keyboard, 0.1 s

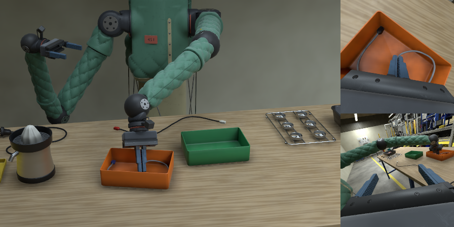R -428 646 2036, 92 7 -39, -39 2 -92, 110. L -106 852 1417, 7 82 -57, -97 -9 -25, 4. Camera 886, -1 42 91, 100 1 0

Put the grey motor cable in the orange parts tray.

L> x3
